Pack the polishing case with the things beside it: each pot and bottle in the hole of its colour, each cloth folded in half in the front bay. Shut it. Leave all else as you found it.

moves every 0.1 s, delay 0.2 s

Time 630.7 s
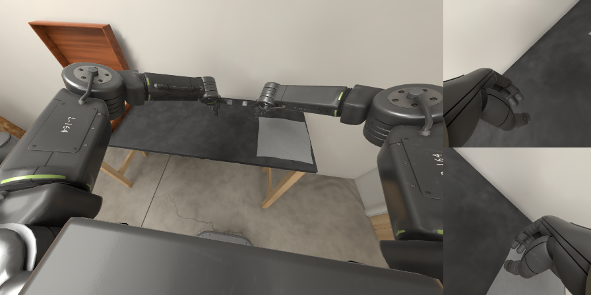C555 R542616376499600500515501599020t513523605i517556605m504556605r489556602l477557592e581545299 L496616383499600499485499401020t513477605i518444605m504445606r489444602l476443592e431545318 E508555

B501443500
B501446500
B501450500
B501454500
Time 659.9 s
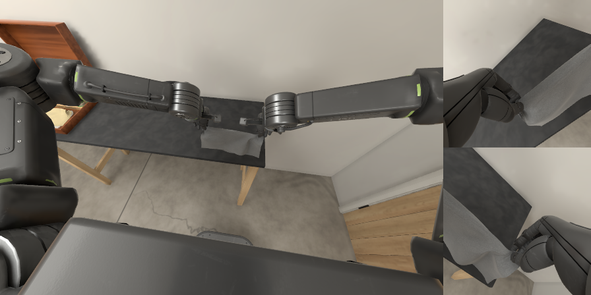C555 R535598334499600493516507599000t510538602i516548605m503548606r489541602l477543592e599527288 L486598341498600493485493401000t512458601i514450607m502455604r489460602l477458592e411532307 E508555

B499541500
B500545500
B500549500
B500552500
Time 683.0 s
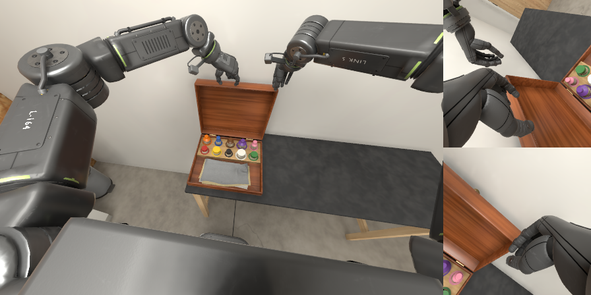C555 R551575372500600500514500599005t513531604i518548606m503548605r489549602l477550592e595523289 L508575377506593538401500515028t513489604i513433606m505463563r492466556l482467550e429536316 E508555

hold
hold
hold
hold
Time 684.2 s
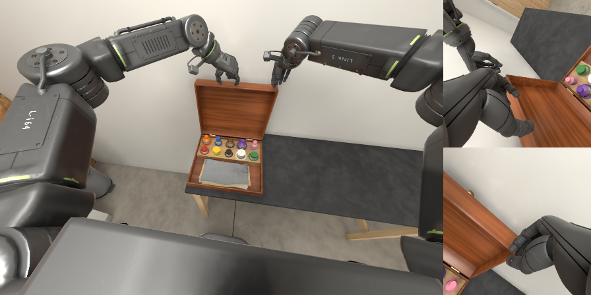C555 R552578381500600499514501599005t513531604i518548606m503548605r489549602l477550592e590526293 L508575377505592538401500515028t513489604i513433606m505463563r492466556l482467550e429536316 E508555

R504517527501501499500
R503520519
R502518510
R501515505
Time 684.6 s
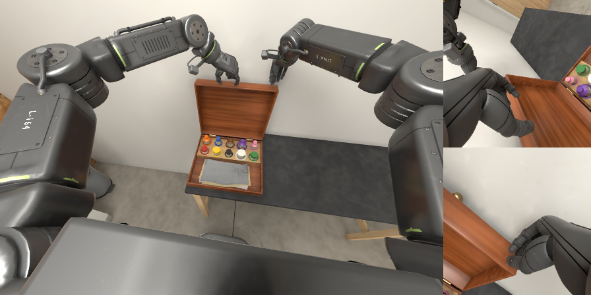C555 R554582391500600499514501599005t513531604i518548606m503548605r489549602l477550592e582532298 L508575377505593538401500515028t513489604i513433606m505463563r492466556l482467550e429536315 E508555

hold
R500504499
hold
hold
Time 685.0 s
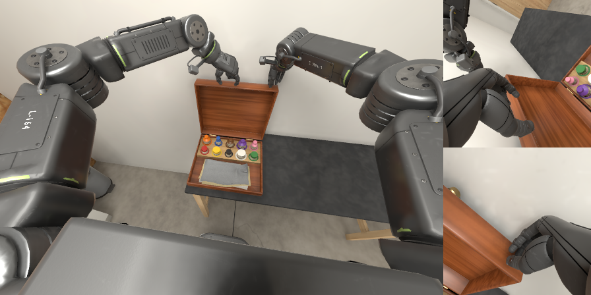C555 R554587394500600500514500599005t513531604i518548606m503548605r489549602l477550592e578536300 L508575377506593538401500515028t513489604i513433606m505463563r492466556l482467550e429536315 E508555

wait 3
R501499497
hold
hold
R500499497
hold
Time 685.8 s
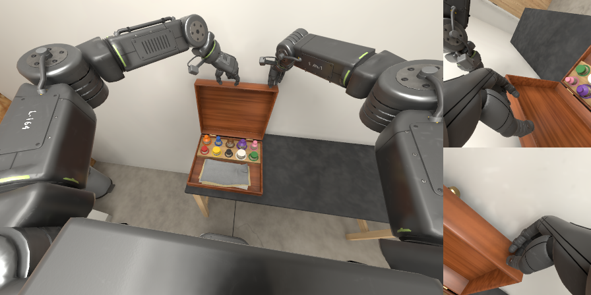C555 R554587394500600500515500599005t513531604i518548606m503548605r489549602l477550592e579536300 L508575377506593538401500515028t513489604i513433606m505463563r492466556l482467550e429536315 E508555

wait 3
R500501498
hold
R500502498
R500502498
R500503498
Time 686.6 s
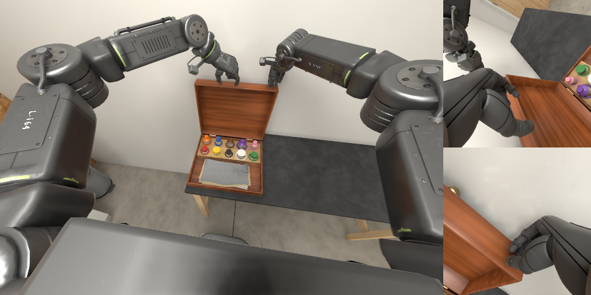C555 R554588394500600500515500599005t513531604i518548606m503548605r489549602l477550592e579536300 L508575377506593538401500515028t513489604i513433606m505463563r492466556l482467550e429536315 E508555

R500503497
R500503497
hold
hold
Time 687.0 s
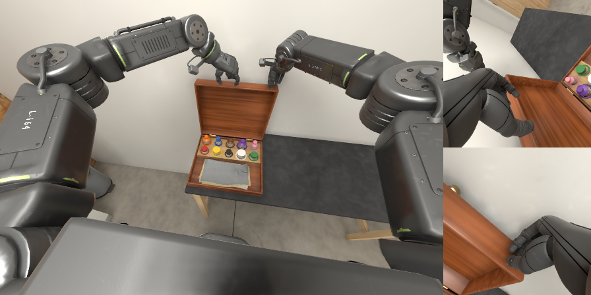C555 R554588394500600500515500599005t513531604i518548606m503548605r489549602l477550592e579536300 L508575377506593538401500515028t513489604i513433606m505463563r492466556l482467550e429536315 E508555

Rt500498501
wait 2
Rt500497501
hold
R500502496
R500502494t500496501
R499502492
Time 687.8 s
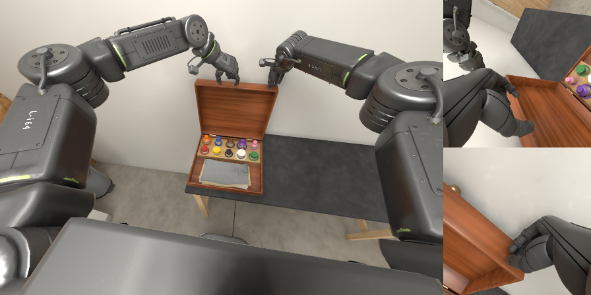C555 R554588394500600500515500599004t513532604i518548606m503548605r489549602l477550592e579537300 L508575377506592538401500515028t513489604i513433606m505463563r492466556l482467550e429536316 E508555

R499501489
R498501487t499494501
R498501485t500493502
R498501484
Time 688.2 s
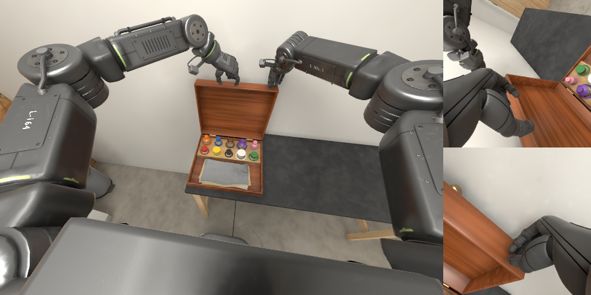C555 R554588392500600500515500599002t513533604i518548606m503548605r489549602l477550592e581536299 L508575377506593538401500515028t513489604i513433606m505463563r492466556l482467550e429536315 E508555

R498502483t500493502
R498502482
R498502481t500494501
R498502480t500494501
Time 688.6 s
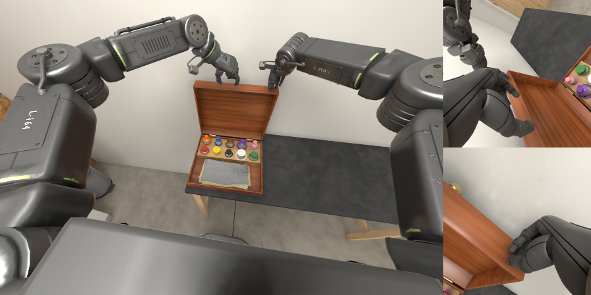C555 R553588388500600500515500599004t512531605i518548605m503548605r489549602l477550592e584534298 L508575377506592538401500515028t513489604i513433606m505463563r492466556l482467550e429536316 E508555

R498502480i500502500
R498503480
R498503481t500503499
R498503481t500505499
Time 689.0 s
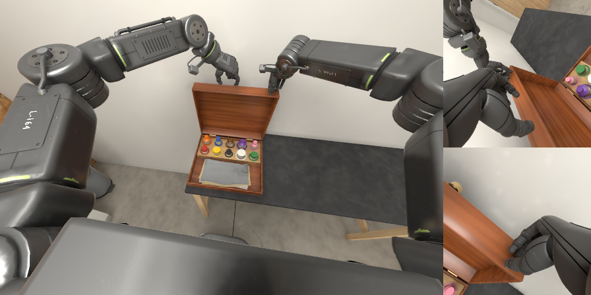C555 R552588383500600501515499599009t512526605i517547605m503548605r489549602l477550592e589532295 L508575377506593538401500515028t513489604i513433606m505463563r492466556l482467550e429536316 E508555

R498502482i500502501
R498502484
R499502485i500503502m500501501
R499502487
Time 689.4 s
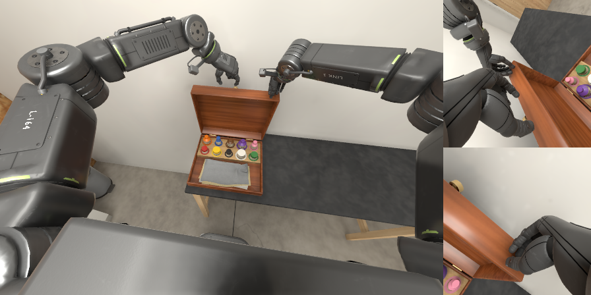C555 R552588378500600501515499599006t512529605i517547605m503548605r489549602l477550592e592530293 L508575377506592538401500515028t513489604i513433606m505463563r492466556l482467550e429536316 E508555

R499503489i501503501
R499503491
R500502493
hold
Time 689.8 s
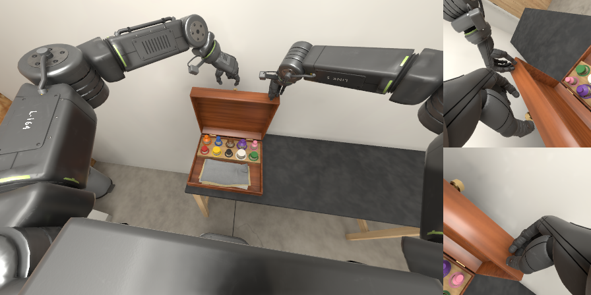C555 R551588374500600501515499599005t512530605i518548606m503549606r489549602l477550592e594529291 L508575377506593538401500515028t513489604i513433606m505463563r492466556l482467550e429536316 E508555

R500502497i500503501
hold
hold
L501501501
L504503504
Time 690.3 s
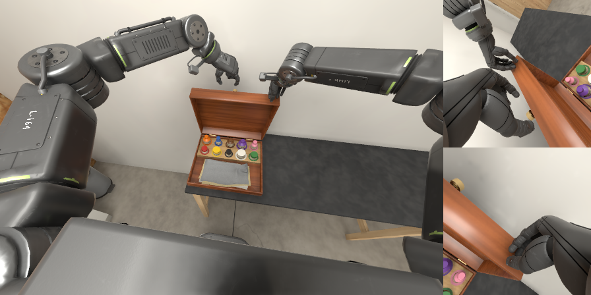C555 R551588372500600500515500599006t512530605i518548605m503549606r489549602l477550592e595529291 L508575377506593538401500515028t513489604i513433606m505463563r492466556l482467550e429536316 E508555

L508506510
L512509515
L514512519
L515514520
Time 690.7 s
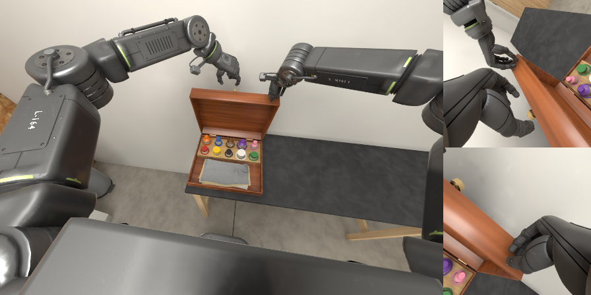C555 R551588373500600500515500599006t512530605i518548605m503549606r489549602l477550592e595529291 L509576379506593537401500515028t513489604i513433606m505463563r492466556l482467550e431537316 E508555

L514516519
Ri500504500m500500499 L513518518500500500500
L510522515
L507525512
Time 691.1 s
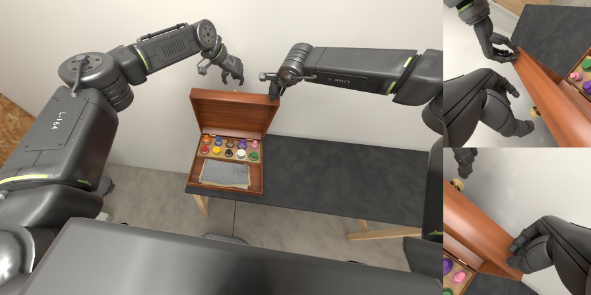C555 R551588372500600500515500599005t512530605i518548605m503548606r489549602l477550592e595529291 L514581386506593537401500515028t513489604i513433606m505463563r492466556l482467550e440541318 E508555

L504525508
L501523506
L501518503
R500502499i499502502 L500513502
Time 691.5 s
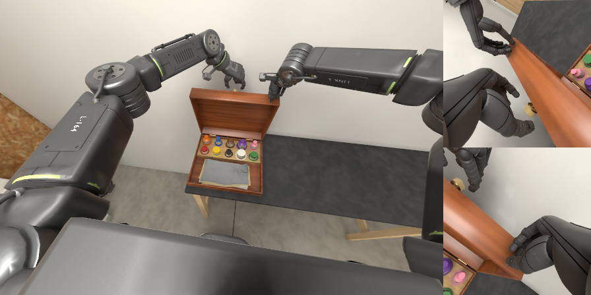C555 R551588372500600500515500599006t512530605i518549605m503548605r489549602l477550592e595529291 L516588390506593537401500515028t513489604i513433606m505463563r492466556l482467550e447545319 E508555

hold
hold
hold
Ri500503501
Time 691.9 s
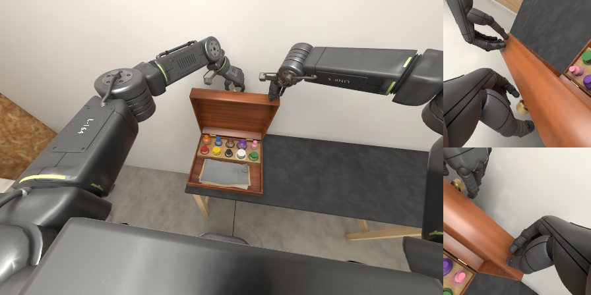C555 R551588372500600500515500599006t512530605i517548606m503548605r489549602l477550592e595529291 L516592391506593537401500515028t513489604i513433606m505463563r492466556l482467550e449548319 E508555

Ri501503501
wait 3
R500502499i500504501 Lt500497500i500503500
Lt500495500i500505500
Ri500505501 Lt500495500i500505500
Lt500495500i500506500
